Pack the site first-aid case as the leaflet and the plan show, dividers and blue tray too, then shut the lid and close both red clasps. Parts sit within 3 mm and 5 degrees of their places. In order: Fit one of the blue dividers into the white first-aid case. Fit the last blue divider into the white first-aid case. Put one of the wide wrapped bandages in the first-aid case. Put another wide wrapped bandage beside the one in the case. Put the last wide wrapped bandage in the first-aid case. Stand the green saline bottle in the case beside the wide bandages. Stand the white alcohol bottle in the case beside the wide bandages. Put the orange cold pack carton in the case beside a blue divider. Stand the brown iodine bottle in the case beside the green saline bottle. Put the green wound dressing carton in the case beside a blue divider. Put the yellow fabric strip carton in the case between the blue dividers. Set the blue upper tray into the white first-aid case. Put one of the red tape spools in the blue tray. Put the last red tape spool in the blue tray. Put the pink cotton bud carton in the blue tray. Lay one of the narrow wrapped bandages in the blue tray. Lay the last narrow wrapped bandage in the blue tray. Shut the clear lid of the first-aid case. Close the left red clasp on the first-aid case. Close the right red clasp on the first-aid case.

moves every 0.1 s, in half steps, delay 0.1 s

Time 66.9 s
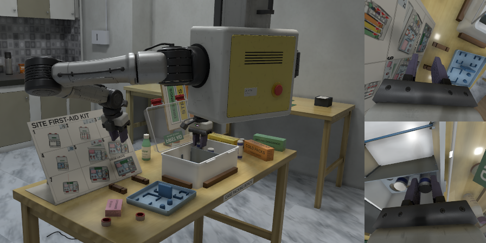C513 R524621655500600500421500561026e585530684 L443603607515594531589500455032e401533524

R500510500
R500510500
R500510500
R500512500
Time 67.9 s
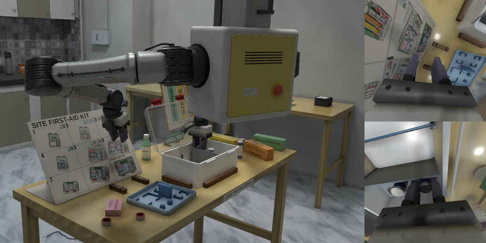C513 R524625655500600500421500561026e585533684 L443603607515594531589500455032e401533524

hold
hold
hold
hold
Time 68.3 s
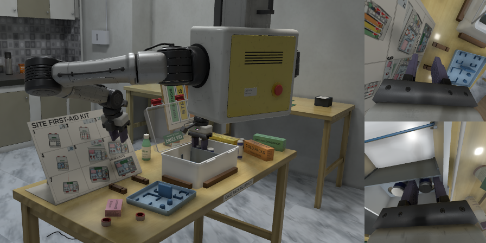C513 R524625655500600500421500561033e585533684 L443603607515594531589500455032e401533524

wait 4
R500492500
R502484500
R507474504500504500500
R516466510500506500516
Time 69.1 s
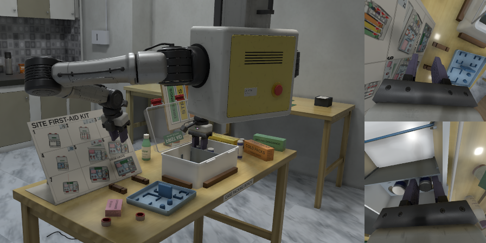C513 R524624655500600500421500561032e585532684 L443603607515594531589500455032e401533524

R536464521500512500500
R558468533500520500500e589494499
R579478546500528500500
R594488554500532500500
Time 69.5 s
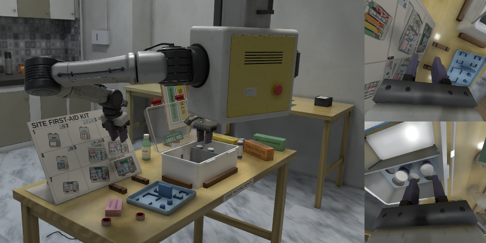C513 R531617659500600500426499568034e596528684 L443603607515594531589500455032e401533524

R599492557500532500500
R597494559500532500500
R599496557498532500500e617506461
R598500555498532500500
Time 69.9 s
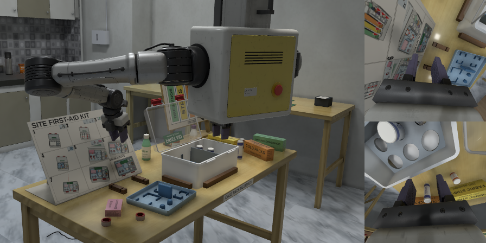C513 R550615671499600500444499583048e621527680 L443603607515594531589500455032e401533524

R591502549500526500500
R576504543502520499500
R554506530500512498500
R535508517500506500500
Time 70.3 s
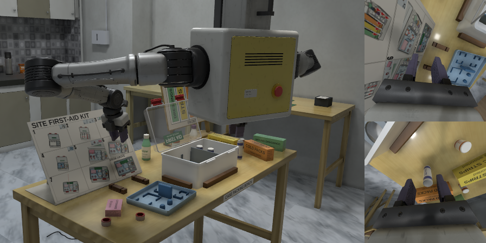C513 R569615681500600500461500592048e640528672 L443603607515594531589500455032e401534524

R517504508
hold
hold
hold
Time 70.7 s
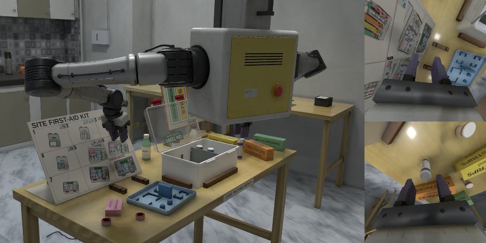C513 R574616684499600500463500593048e643528669 L443603607515594531589500455032e401534524

hold
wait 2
R500508500500500500494
R500518500
R500530500
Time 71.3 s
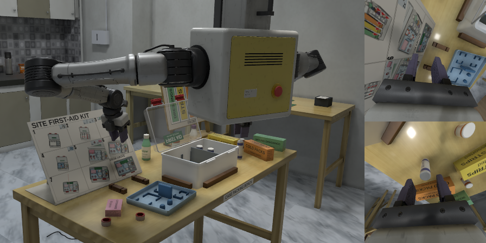C513 R574616684500600500463500593048e643528670 L443603607515594531589500455032e401534524

R500536502
R500538500
R500532500
R500522500
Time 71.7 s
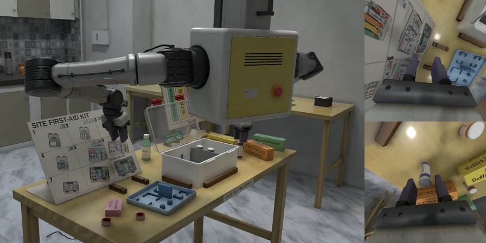C513 R574623684500600500463500593042e640531671 L443603607515594531589500455032e401534524

R500512500
hold
hold
R500500500500500500460
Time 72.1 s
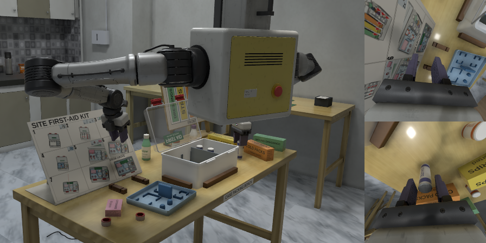C513 R574626684500600500463500593042e639532672 L443603607515594531589500455032e401534524

R500500500500500500460
R500500500500500500460
R500500500500500500460
hold
hold
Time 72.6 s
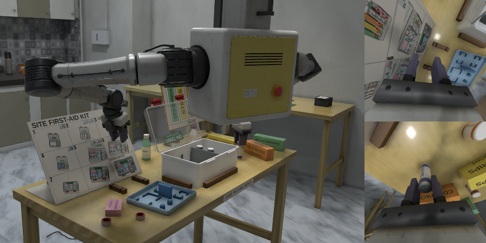C513 R574626684500600500463500593027e639532672 L443603607515594531589500455032e401534524

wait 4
R500494500e495492503
R499488498
R494472490500496500500
R490458481500492500500
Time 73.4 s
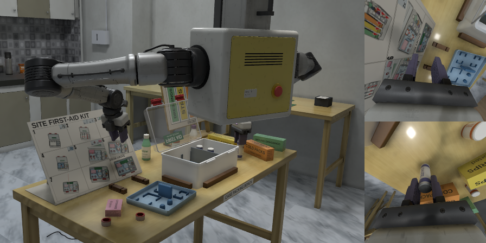C513 R574625684500600500463500593026e639531672 L443603607515594531589500455032e401534524

R483440467500486500500
R479428453500482500500
R471420443498478500500
R464422436498476500500
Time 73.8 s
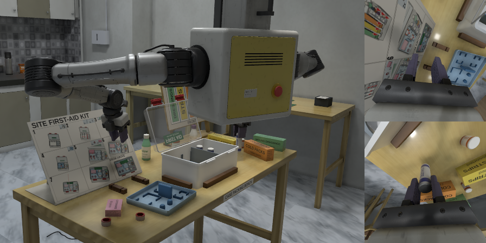C513 R570614677499600500455499589026e642528670 L443603607515594531589500455032e401534524

R458430428500476498500
R453440423500478500500e459478525
R448460419498480500500e438480532
R446482419498480500500
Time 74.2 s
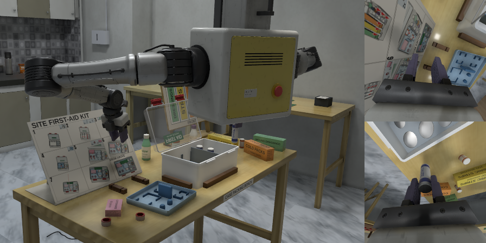C513 R562599663500600501441500581026e638524673 L443603607515594531589500455032e401533524

R449514422498482500500
R452538426500482502500
R461562435500480502500
R470570445500480500500
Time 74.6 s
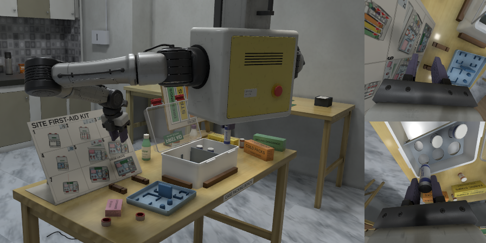C513 R552600647500600500430500572026e621525680 L443603607515594531589500455032e401534524

R480564462500482500500
R489550477500486500500
R495532488e477516502
R499516496
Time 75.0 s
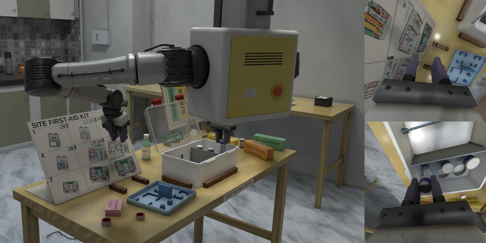C513 R547613638500600500422500562026e608535683 L443603607515594531589500455032e401534524

R500506500
hold
hold
hold
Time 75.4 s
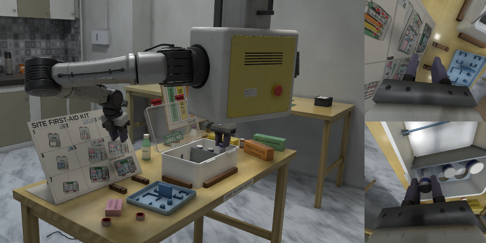C513 R547615638500600500421500562026e606536683 L443603607515594531589500455032e401533524

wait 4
R500502500
R500506502
R500510500
R500510500
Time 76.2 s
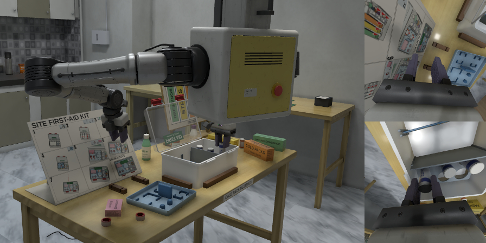C513 R547616638500600500421500562026e606536683 L443603607515594531589500455032e401533524

R498512500
R498512501
R500512500
R500510500
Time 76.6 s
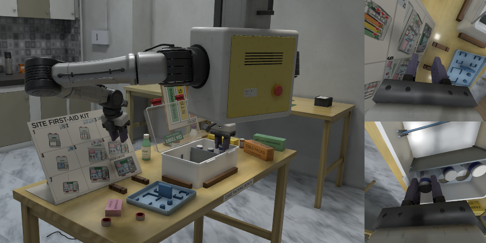C513 R547619638500600500421500562026e606538683 L443603607515594531589500455032e401533524

R500510500
R500512500
R500512500
R500512500
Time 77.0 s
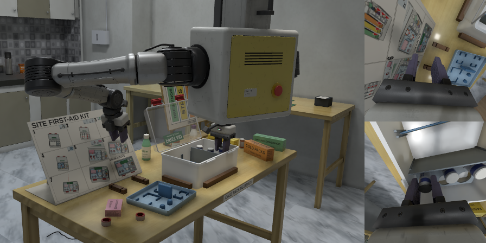C513 R547621638500600500421500562026e605539682 L443603607515594531589500455032e401533524

R500510500
R500510500
R500512500
R500512500
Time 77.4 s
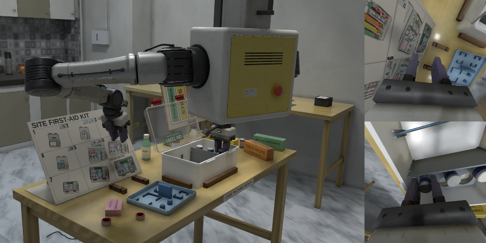C513 R547623638500600500421500562026e605541682 L443603607515594531589500455032e401533524

R500512500
R500508500
hold
hold
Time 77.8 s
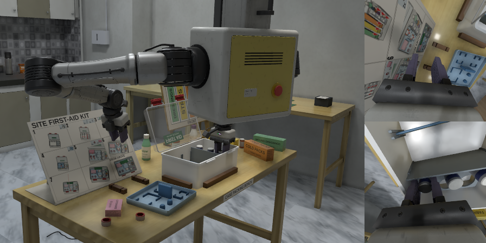C513 R547625638500600500421500562026e605542682 L443603607515594531589500455032e401533524

hold
R500500500500500500510
R500500500500500500506
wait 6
R500494500 L503496511
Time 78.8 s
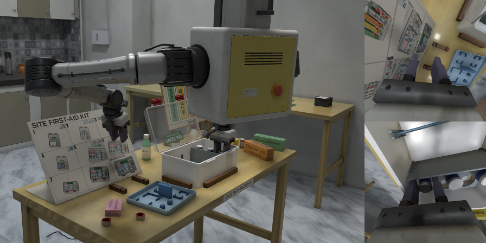C513 R547625638500600500421500562032e605542682 L443603607515594531589500455032e401533524

R502486500 L506490524498500500500
R504474507500502500500 L513480548
R511466515500506500500 L518474568498498501500
R523464530500514500500 L522466586
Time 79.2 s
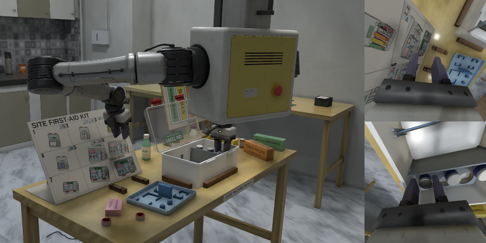C513 R547622638500600500422500562032e606541682 L445600614515594530589500455032e401533529

R538464546500522500500 L526462595498498501500
R553468560500532500500 L526460601498498501500
R560472573500538500500 L528460602498498501500e525482601
R565476578500540500500 L527464599498498501500e529476598
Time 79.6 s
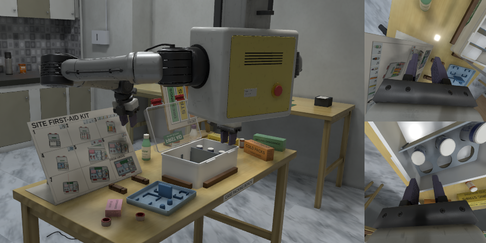C513 R556614649500600500435500576032e620534680 L450592634514595529590500457032e403531549

R563478577500540500500 L525472597498496501513
R565478578500540500500e588478454 L525492591498496501500
R565476578500540500500e577478453 L527516581498498501500
R565476580500540500500e569484453 L528550571498498501500
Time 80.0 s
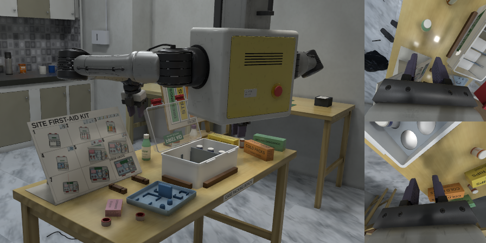C513 R569610665500600500459500591032e641528671 L455588653512596527591500459040e410528568

R563476577500538500500e558488457 L528572561498498501500
R559478570500536498500 L524580551497498503500
R553480562500532498500 L520572542497498503500
R536486546500524500500 L513554530
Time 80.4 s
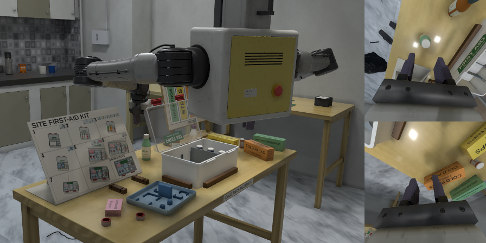C513 R582605680500600500485500599032e653526662 L461602666511596524592500460045e420536582

R522492528502514500500 L508534518
R509498513 L502516507
R503500503500502500500 L500506502
R500500500
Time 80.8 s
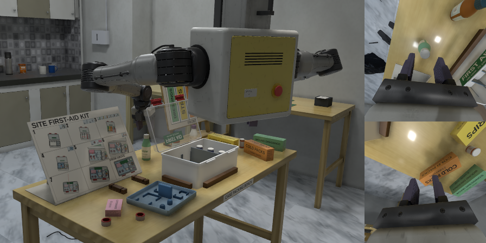C513 R586603686500600500494500600032e657525659 L462608669510597524592500460045e425541587

hold
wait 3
L500508500500498500494
L501516502
L503530505
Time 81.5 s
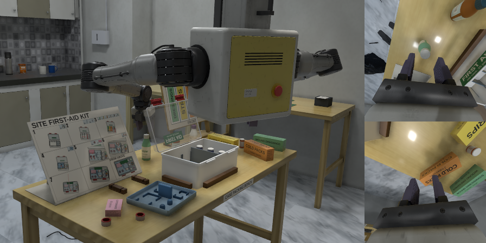C513 R586603686500600500494500600032e657525659 L462609669510597524592500461045e425541587

L504536507
L504538507
L504530507
L503520505
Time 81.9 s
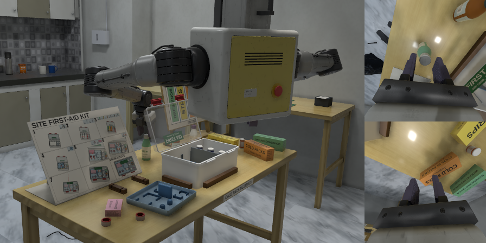C513 R586603686500600500494500600032e657525659 L463615671510597524592500461039e427545589

L499510504500500500500
hold
L500502500
hold
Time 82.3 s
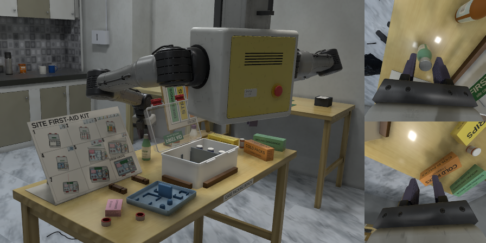C513 R586603686500600500494500600032e657525659 L463618672510597524592500461039e429547589

L500500500500500500461
L500500500
hold
hold
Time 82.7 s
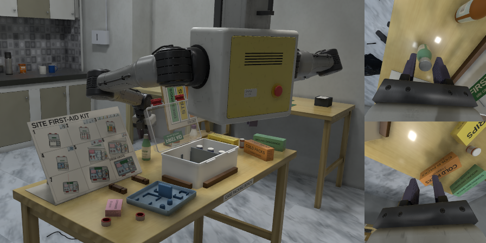C513 R586603686500600500494500600032e657525659 L463618672510597524592500461036e429547589

hold
hold
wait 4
L500496500
L500488500
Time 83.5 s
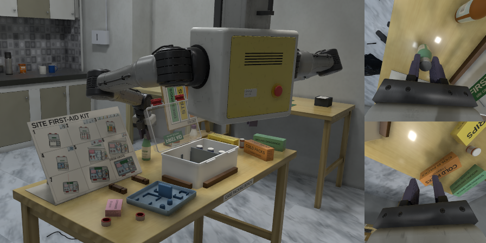C513 R586603686500600500494500600032e657525659 L463618671510597524592500461024e429547589

L500468500e492474500
L500446500
L500420502
L502404500
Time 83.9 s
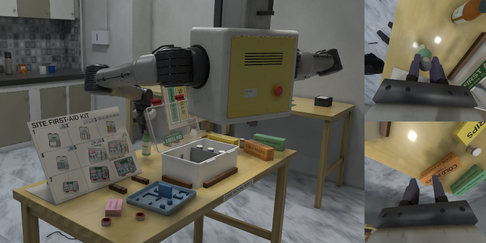C513 R586603686500600500494500600032e657525659 L463611671510597524592500461024e427543589

L504392501
L504388499e486434497
Re500498500 L504384501e490432498
L504384501e492436498
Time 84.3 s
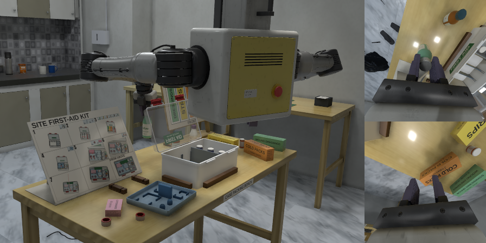C513 R586603686500600500494500600032e657526658 L464588671510597524592500461024e424532588

L504384501e497440497
Re500502500 L504388499e499440496
L505388497e502442499
L509394496e506446499
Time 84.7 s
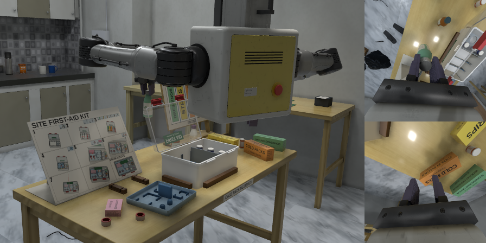C513 R586603686500600500494500600032e657525659 L465564671510597524592500461024e423518587

L525408490e508446500
L546428480500498500500
L569454470500496500500
L588472462500494500500
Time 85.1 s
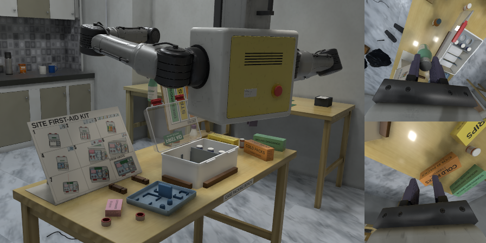C513 R586603686500600500494500600032e657525659 L472547668510597524593500462024e424508587

L599482457500494500500
L599488457500494500500
L600500463498494500500e535478527
L597512475498492500500
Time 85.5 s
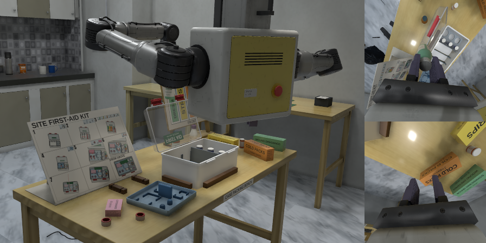C513 R586603685500600500494500600032e657525659 L492544659508597525594501466024e429503590

L597530491500492498500
L594544505500492498500
L589558514500492500500
L584564519500490500500
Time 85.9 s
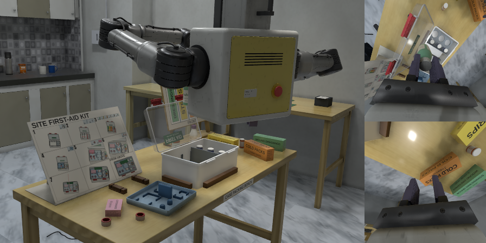C513 R586603685500600500494500600032e657526659 L511551658507597525596500472024e439502599

L571576520500490500500e559530544
L556586516500490500500
L538598513502492500500
L526606513502492499500
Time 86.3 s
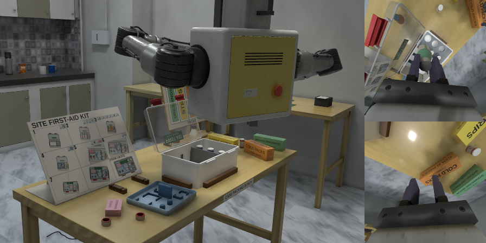C513 R586603686500600500494500600032e657525659 L525567662505597525598500479024e452509609

L519612513500494498500
L516614512500494500500e531564518
L514610512500492500500
L514600510500494500500
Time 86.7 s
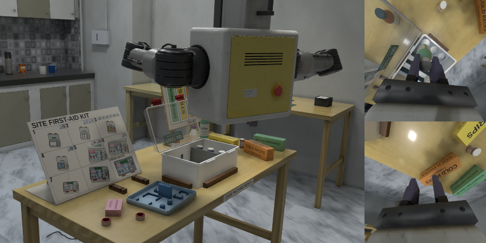C513 R586603686500600500494500600032e657525659 L529590664504597526599500484024e458523613

L511582507500496500500
L507560506500496500500
L503536503
L500518502
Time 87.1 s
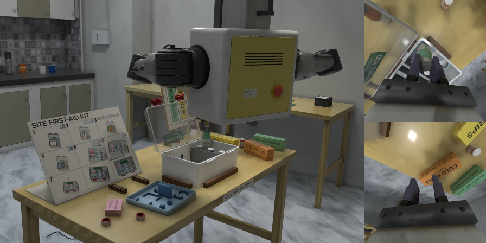C513 R586603685500600500494500600032e657526659 L532606666503597526599500487024e463534614

hold
hold
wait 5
L500500498
L500502498
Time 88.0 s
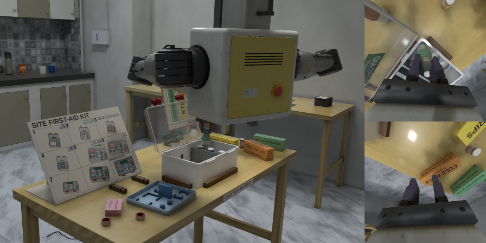C513 R586603685500600500494500600032e657526659 L531607666503597526599500487024e464536614

L500506498
L500508500
L502510500
L500512500
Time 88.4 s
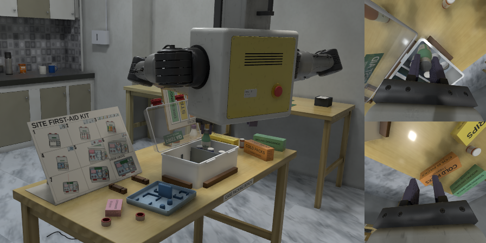C513 R586603685500600500494500600032e657526659 L532609666503597526599500487024e464537614

L500512498
L500510500
L500510500e504500501
L500510502
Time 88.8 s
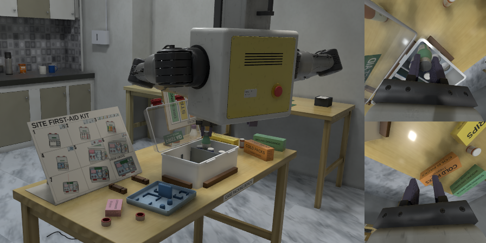C513 R586603685500600500494500600032e657526659 L532611666503597526599500487024e464538614

L500510500
L500512500
L500512500
L500510500
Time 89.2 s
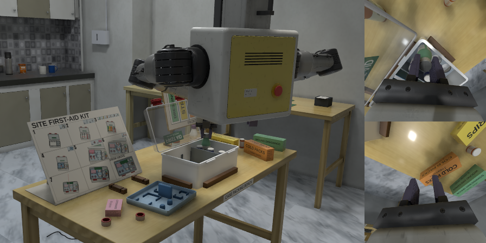C513 R586603685500600500494500600032e657525659 L532614666503597526599500487024e465539614

L500510500
L500510500
L500512500
L502510500
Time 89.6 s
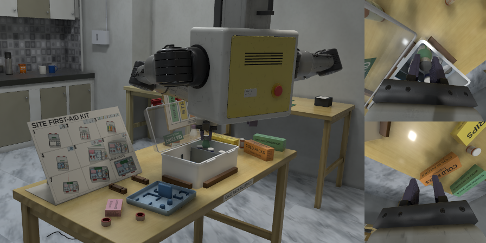C513 R586603685500600500494500600032e657525659 L532616666503597526599500487024e465541614

L502508500
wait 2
L498500500500500500510
L500500500500500500506
hold
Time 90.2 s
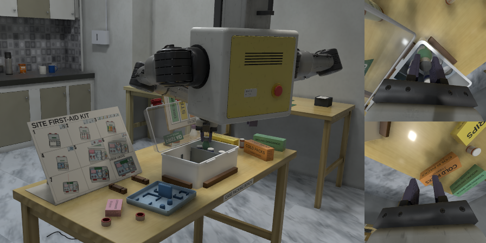C513 R586603686500600500494500600032e657525659 L532617666503597526599500487024e466542614

L500500500
hold
hold
hold
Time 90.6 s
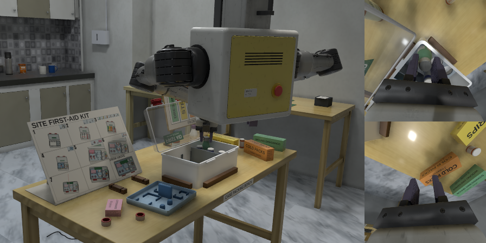C513 R586603686500600500494500600032e657525659 L532617666503597526599500487030e466542614

hold
R490500506500502498500 L500494500
R476502513501504496513 L500486500
R454504526499508496500 L497472497
R438504536498512493500 L490462491
R421504546498516491500 L475458477e465464493
